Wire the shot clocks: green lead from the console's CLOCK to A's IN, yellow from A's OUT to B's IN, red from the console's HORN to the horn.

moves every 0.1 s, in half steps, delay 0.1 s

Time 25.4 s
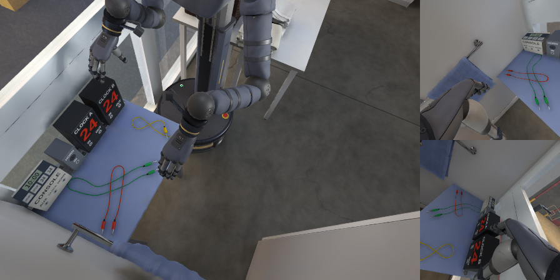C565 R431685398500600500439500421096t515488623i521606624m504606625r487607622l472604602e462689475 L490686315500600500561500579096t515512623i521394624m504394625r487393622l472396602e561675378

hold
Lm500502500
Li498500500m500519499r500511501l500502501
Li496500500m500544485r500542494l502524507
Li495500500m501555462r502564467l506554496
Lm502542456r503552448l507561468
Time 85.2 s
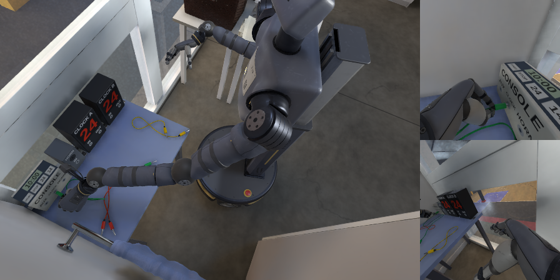C565 R487741457483558421402499521096t515488623i521606624m504606625r487607622l472604602e591721460 L381754296441577525539500592000t511460623i517451624m507456564r490459557l478459551e499705309

L483488515t508471486m500499499r500499499
L499484506
L504484502
R500502500 L502486503r499499499
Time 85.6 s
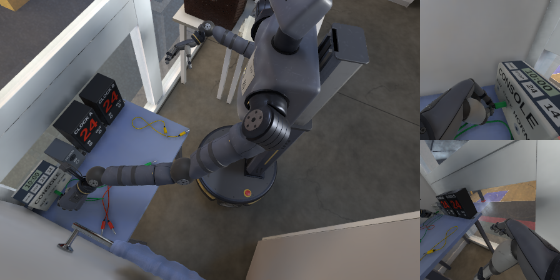C565 R487741458482558421402500521096t515488623i521606624m504606625r487607622l472604602e591721460 L381754297441577526540500592000t510457622i517450624m507455563r490458556l478458551e499705310

R500500500 L502486503
hold
L500486500
R503500501
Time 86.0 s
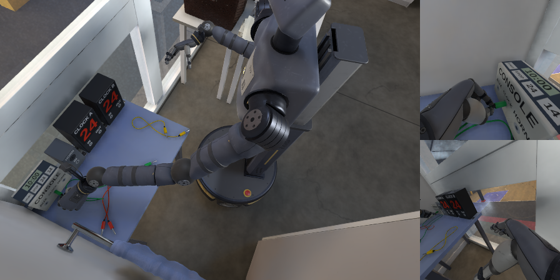C565 R486741458482558421402500522096t515488623i521606624m504606625r487607622l472604602e591721460 L381754297441577526540499592000t510457622i517450624m507455562r489457556l478458551e499706309

Lt508477489i505524487m500501501r500500501
Lt506493496i502508495m500502504r500501504l501501503
Lt505511501i499490500m499500506r501502509l501503505
Lt504517502i498483501m499501506r500501506l500502504
L501486502t504517502i497482502
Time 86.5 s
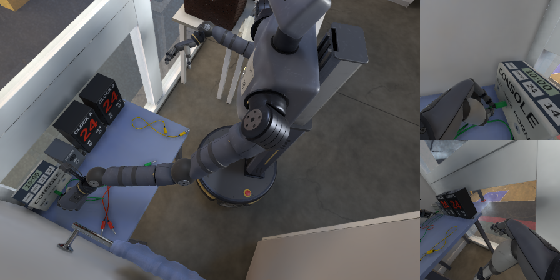C565 R486741458483558421402500521096t515488623i521606624m504606625r487607622l472604602e591721460 L381754297441576526540499592000t511459622i517448624m507456566r490459560l479460554e499706309

Lt502512501m500500502r500500502l500500502
Lt501503500i500497500m500500502
Lt500499500i500501500m500500502r500500502
Lm500500502r500500502l501500502
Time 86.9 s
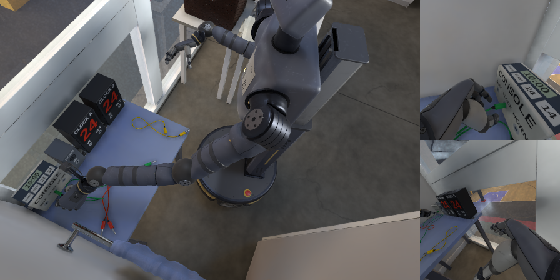C565 R487741458483558421402500521096t515488623i521606624m504606625r487607622l472604602e591721460 L381753297440576526540500592017t516476624i515431625m506456571r490459565l478461557e500706309

Lm500500502
L502496499m500500502r500501501
L503492498m500500502l500500501
L510484496
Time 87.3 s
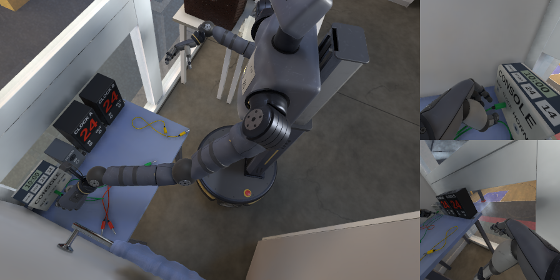C565 R487741458482558421402500521096t515488623i521606624m504606625r487607622l472604602e591721460 L381752297440576526540500592015t515474624i515432626m506457573r490459566l479461559e500706309

L517478494500504500500
L525470494500510500500e530516465
L531466497500516500500
L536466501500524500500
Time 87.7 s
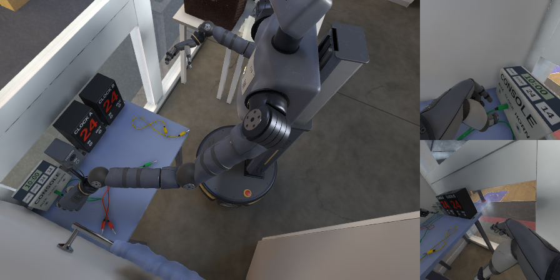C565 R487741458483558421402500521096t515488623i521606624m504606625r487607622l472604602e591721460 L384748296441576528543500590015t515474624i515432626m506457574r490460566l478461560e505709305

L538468505500532500500
L540472508500538500500
L540476511500540500500
L541482512500540500500
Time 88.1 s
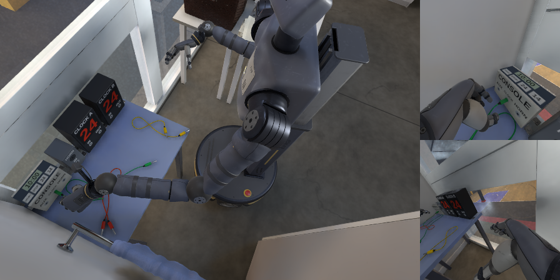C565 R487741458483558421402500521096t515488623i521606624m504606625r487607622l472604602e591721460 L394740298450576542565500576015t515474624i515432626m506457574r490460566l478461560e516711289

L543488516500540500500
L542494519502538499500
L543498520502538499500
L544500522500540500500
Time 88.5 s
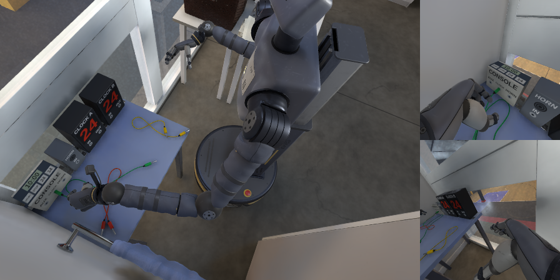C565 R487741458482558421402500521096t515488623i521606624m504606625r487607622l472604602e591721460 L403738301463576553582500558015t515474624i515432626m506457574r490460566l478461560e521708280

L544502522500538500500
L543502523501538502500
L543502523502538499500
L544502522502538499500
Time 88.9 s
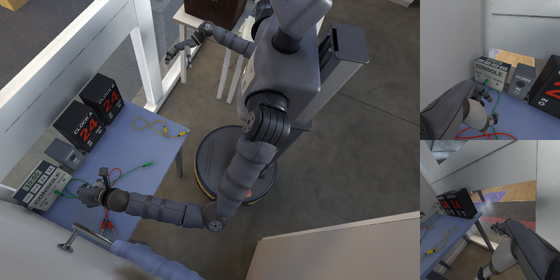C565 R487741458482558421402500521096t515488623i521606624m504606625r487607622l472604602e591721460 L414738307481576562596501528015t515474624i515432626m506457574r490460566l478461560e526701269

L545502524500540500500
L545502526500540500500
L542500526500538500500
L544502525500538500500
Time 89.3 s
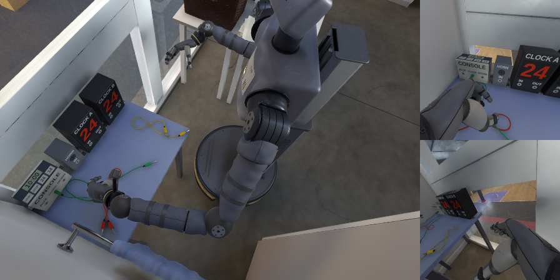C565 R487741458482558421402500521096t515488623i521606624m504606625r487607622l472604602e591721460 L423739312498577564600501503015t515474624i515432626m506457574r490460566l478461560e527699266

L544502525500540500500
L544502525502540499500
L543502527502538499500
L543504527500538500500
